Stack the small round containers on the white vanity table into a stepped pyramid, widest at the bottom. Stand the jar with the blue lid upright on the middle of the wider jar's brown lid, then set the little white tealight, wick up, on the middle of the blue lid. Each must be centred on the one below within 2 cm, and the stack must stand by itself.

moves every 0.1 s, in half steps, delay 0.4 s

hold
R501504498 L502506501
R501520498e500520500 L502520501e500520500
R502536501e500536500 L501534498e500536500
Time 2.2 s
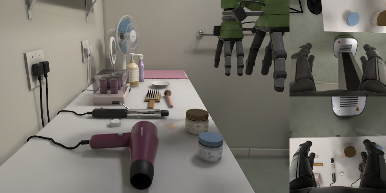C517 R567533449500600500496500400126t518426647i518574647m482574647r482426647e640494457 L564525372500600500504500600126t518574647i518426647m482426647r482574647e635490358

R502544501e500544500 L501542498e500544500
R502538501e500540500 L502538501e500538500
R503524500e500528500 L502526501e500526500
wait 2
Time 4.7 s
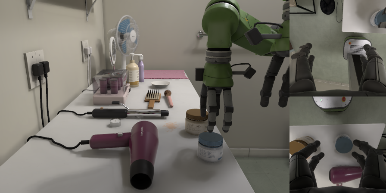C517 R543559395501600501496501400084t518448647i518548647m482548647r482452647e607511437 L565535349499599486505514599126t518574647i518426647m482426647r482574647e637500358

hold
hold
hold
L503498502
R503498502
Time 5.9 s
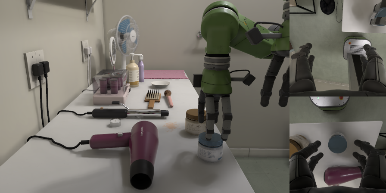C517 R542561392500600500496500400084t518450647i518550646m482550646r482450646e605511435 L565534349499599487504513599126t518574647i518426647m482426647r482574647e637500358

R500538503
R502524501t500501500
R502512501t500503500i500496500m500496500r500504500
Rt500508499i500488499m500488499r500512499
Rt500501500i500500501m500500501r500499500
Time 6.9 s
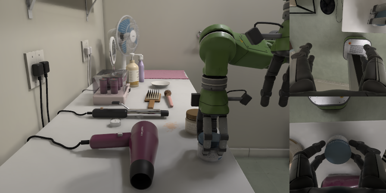C517 R541573392500600500496500400061t518461646i518537647m482537647r482463646e605516435 L565534349499599487505513599126t518574647i518426647m482426647r482574647e637500358

Rt500512500i500488500m500488500r500512500
Rt500512500i500488500m500488500r500512500
Rt500503499i500495499m500496499r500504499
Rt500509497i500486496m500487496r500512497
Rt500516495i500476493m500477493r500521494
Rt500518495i500475493m500476493r500523493
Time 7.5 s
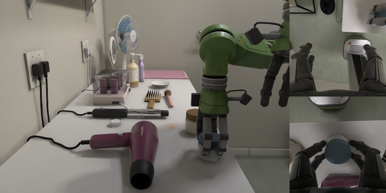C517 R541573392500600500496500400053t518466647i518535647m482534647r482466646e605516435 L565534349499599487505513599126t518574647i518426647m482426647r482574647e637500358

R502494501m500478494r500522494
R503482502
R502466507
R501446518
R499432534
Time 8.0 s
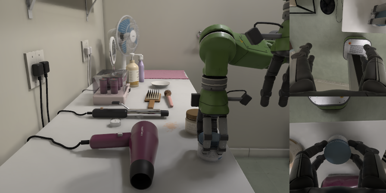C517 R541574392500600500496500400049t519467646i518533646m482531646r482469646e605516435 L565534349499599487505513599126t518574647i518426647m482426647r482574647e637500358

R499434554
R500442570
R502452581
R500460587
R499472592
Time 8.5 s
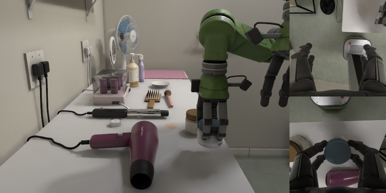C517 R541563396500600500496500400049t519467646i518533646m482531646r482469646e606513437 L565534349499599487505513599126t518574647i518426647m482426647r482574647e637500358

R499482592
R499496582
R499508564
R500516543
R501518526
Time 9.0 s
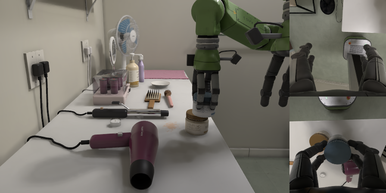C517 R541551417500600499496499400049t519467646i518533646m482531646r482469646e610509446 L565534350499599487505513599126t518574647i518426647m482426647r482574647e637500358

R502512511
hold
hold
hold
R502498501
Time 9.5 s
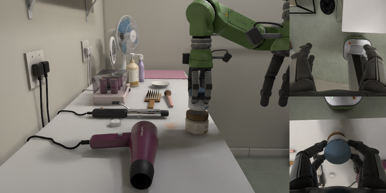C517 R541554432500600500496500400049t519467646i518533646m482531646r482469646e613511451 L565534350499599487505514599126t518574647i518426647m482426647r482574647e637500358

hold
R502502501
R500508500
R500510500e502498501
R502508501
R502506501
R503508500
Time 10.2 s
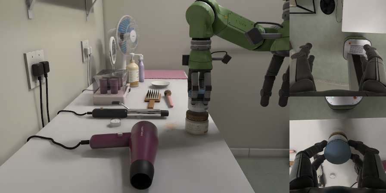C517 R541555432500600500496500400049t519467646i518533646m482531646r482469646e613511451 L565534350499599487505514599126t518574647i518426647m482426647r482574647e637500358

R502508501
R502498501
hold
hold
hold
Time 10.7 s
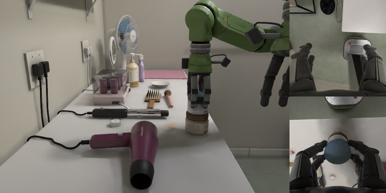C517 R540557432500600500496500400049t519467646i518533646m482531646r482469646e613511451 L565534350499599486505514599126t518574647i518426647m482426647r482574647e637500358

hold
hold
Rt499513497i501481495m501484496r501516496
Rt500504499i500493499m500494499r500505499
Rt500499500i500501500m500501500r500499500
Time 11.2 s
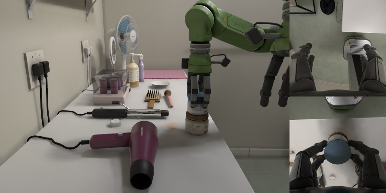C517 R540557432500600500496500400049t519467646i518533646m482531646r482469646e613511451 L565534350499599487505514599126t518574647i518426647m482426647r482574647e637500358

Rt500499500i500501500m500501500r500499500
Rt500499500i500502500m500502500r500499500
Rt500498500i500502500m500502500r500498500
Rt500494500i500505500m500507500r500493500
R503500500t500492500i500507500m500510500r500490500
Rt499495500i500505500m500507500
Rr500496500
R502496501m500501501r500499501
R502478501
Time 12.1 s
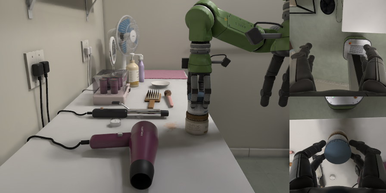C517 R540557432500600500496500400063t519460646i518539646m482538646r482462646e613511451 L565534350499599487505514599126t518574647i518426647m482426647r482574647e637500358

R499458502
R486438502
R468430506
R442444511501502506500
R418472516502502511500
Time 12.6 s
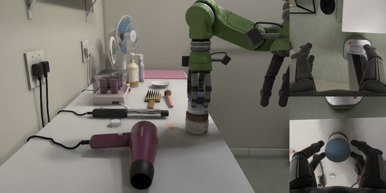C517 R540552432500600500496500400067t518458646i518541646m482542647r482458647e613509451 L565534350499599486505514599126t518574647i518426647m482426647r482574647e637500358

R405498516501502516500
R402514517501504518500
R404520518502506521500
R406520519502506524500
R405520516502504524500
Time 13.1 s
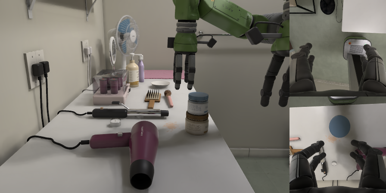C517 R523542435494600501494500400067t518458646i518541646m482542647r482458647e599503449 L565534350499599486505514599126t518574647i518426647m482426647r482574647e637500358

R405522516500504523500
R405524516500506523500
R405528516502506524500
R412540514502504524500
R420552513500504523500
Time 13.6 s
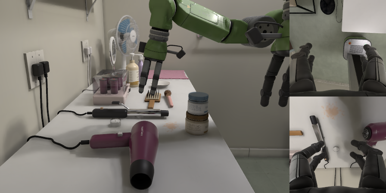C517 R499547440478598503490501400067t518458646i518541646m482542647r482458647e588505449 L565534350499599486505514599126t518574647i518426647m482426647r482574647e638500358

R440562510500504523500
R458566509500506523500
R476560505502504521500
R488546503501502516500
R497526500500502510500
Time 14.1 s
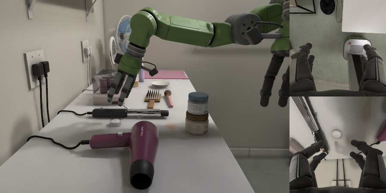C517 R474559444460591507485501401067t518458646i518541646m482542647r482458647e576503450 L565534350499599486505514599126t518574647i518426647m482426647r482574647e638500358

R501510498
hold
hold
R502498501
hold
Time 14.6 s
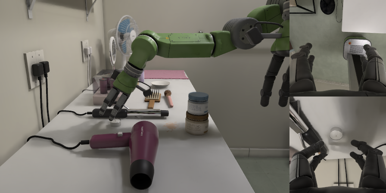C517 R470569445451586509483500402067t518458646i518541646m482542647r482458647e577506449 L565534350499599487505514599126t518574647i518426647m482426647r482574647e638500358

R502504501t500505501i500495501m500495500r500505500
R500518503m500490500r500510500
R502524504501500498500t500505501m500495500r500505500
R502524504t500505500i500495500m500495500r500505500
R502518504t500501500i500499500m500498500r500501500
R504514505t500506498i500491498m500491498r500509498
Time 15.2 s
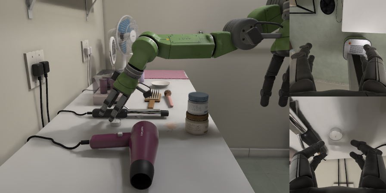C517 R469571445450586509483500402061t518462647i518538647m482538647r482462647e577506449 L565534350499599487505514599126t518574647i518426647m482426647r482574647e638500358

R503508502t500503500i500497500m500498500r500502500
R502504501t500506499i500492499m500493499r500507499
Rt500500501i500501501m500502501r500498501
Rt500499500
hold
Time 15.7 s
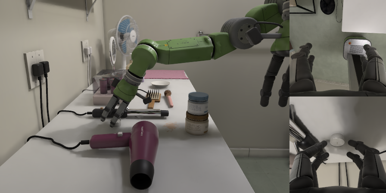C517 R470576446451587509483500402047t518468646i518531646m482530646r482470646e576506450 L565534350499599487505514599126t518574647i518426647m482426647r482574647e638500358

hold
hold
R503496500
hold
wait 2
Rt500505500i500494500m500494500r500506500
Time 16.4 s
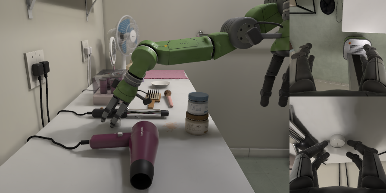C517 R469576446451587509483500402048t518468646i518532647m482532647r482468647e575506450 L565534350499599487505514599126t518574647i518426647m482426647r482574647e638500358

Rt500511500i500489500m500489500r500511500
Rt500503500i500495499m500495499r500505499
Rt500507498i500488497m500488497r500512497
Rt500511496i500481493m500483494r500517494
Rt500515495i500480493m500482493r500518493
R506488499t500515495i500480493m500487495r500513495
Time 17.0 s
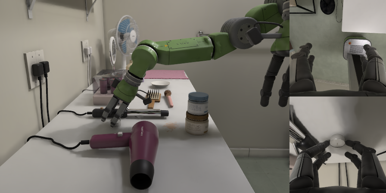C517 R470576446451587509483500402035t518474647i518526647m482525647r482475647e576506450 L565534350499599487505514599126t518574647i518426647m482426647r482574647e638500358

R508470499t500516496i500480494m500493498r500507498
R520450497m500497500r500503500
R536432495
R559428492
R575430486
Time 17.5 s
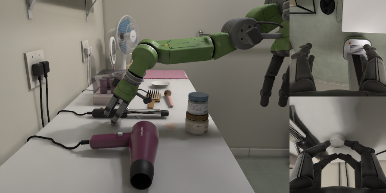C517 R470574446451587509483500402032t518475646i518523646m482507640r482493640e576506450 L565534350499599487505514599126t518574647i518426647m482426647r482574647e638500358

R586438485
R595446484
R598454483
R599456482498500499500
R600458483
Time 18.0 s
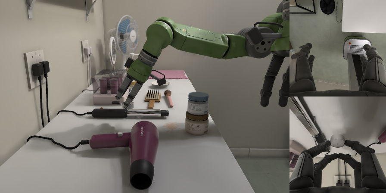C517 R483557444450586509483500402032t518476646i518524646m482507641r482493641e588513450 L565534350499599487505513599126t518574647i518426647m482426647r482574647e638500358

R602460481
R602464481
R604468481
R598478483
R586492485
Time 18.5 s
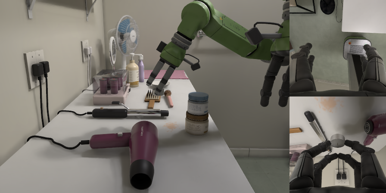C517 R512544438450586508483499401032t518476646i518524646m482507641r482493641e612520451 L565534350499599487505513599126t518574647i518426647m482426647r482574647e637500358

R564506488
R542516491
R522516497
hold
hold
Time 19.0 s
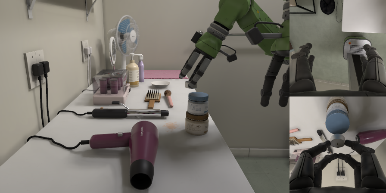C517 R535540433450586508483499402032t518476646i518524647m482507641r482493641e629522454 L565534350499599487505514599126t518574647i518426647m482426647r482574647e637500358

hold
hold
hold
hold
R503502500
hold
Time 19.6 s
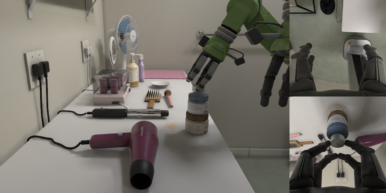C517 R537542433451587508483500402032t518476646i518524647m482507641r482493641e631522455 L565534350499599487505514599126t518574647i518426647m482426647r482574647e637500358

R502500501
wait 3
R501504498
R501508498
R501510498
R502508501
R502508501
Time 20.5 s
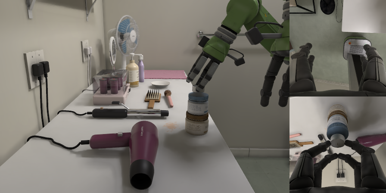C517 R537542433451587508483500402032t518476646i518524647m482507641r482493641e632523455 L565534350499599487505514599126t518574647i518426647m482426647r482574647e637500358

R503508500
R503508500
R502498501
hold
R500500500
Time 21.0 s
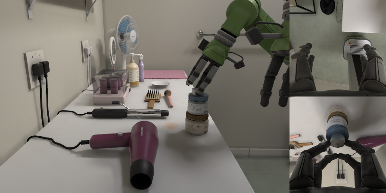C517 R537545433451587508483500402032t518476646i518524646m482507641r482493641e632523455 L565534350499599487505514599126t518574647i518426647m482426647r482574647e637500358

hold
hold
hold
Rt500512496i500482494r500502499
Rt500505499i500492499m500499500r500501500
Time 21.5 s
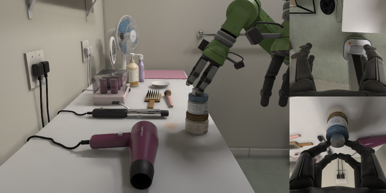C517 R537545433451587508483500402032t518476646i518524646m482507641r482493641e632523455 L565534350499599487505514599126t518574647i518426647m482426647r482574647e637500358

Rt500499500i500501500m500501500r500499500
Rt500499500
Rt500498500i500501500m500502500r500498500
Rt500498500i500502500m500503500r500497500
Rt500496500i500504500m500506501r500494501
Rt500491500i500510500m500519504r500481504
Rt500488500i500513500m500525505r500476505
Rt500492500i500509500m500522504r500478504
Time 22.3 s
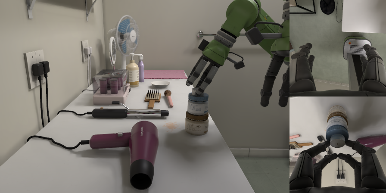C517 R537545433451587508483500402036t518474647i518526647m482508641r482492641e632523455 L565534350499599487505514599126t518574647i518426647m482426647r482574647e637500358

Ri500504500
Rm500507500r500493500
R503498500
R503486500
R502470501r500499500
